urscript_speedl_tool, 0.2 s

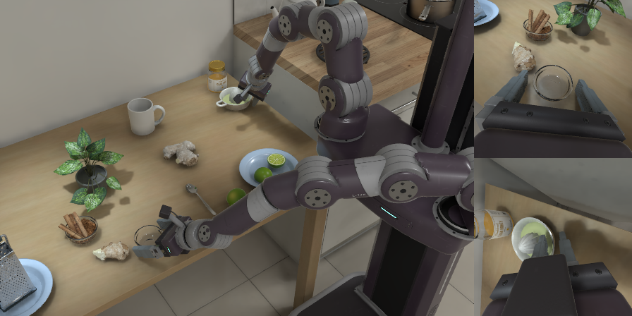R 53 1030 1494, -10 87 49, 86 32 -39, 26. L -211 1037 888, -75 52 40, 48 1 88, 94. Camera 1065, 0 65 76, 100 -1 0

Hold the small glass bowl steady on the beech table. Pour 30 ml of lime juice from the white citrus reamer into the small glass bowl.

speedl(in_tool([0.002, 0.001, 0.001, 0.00, 0.00, 0.00]), a=5) # right
rq_move(255) # right
speedl(in_tool([0.000, 0.001, 0.003, 0.00, 0.00, 0.00]), a=5) # left
rq_move(65) # left
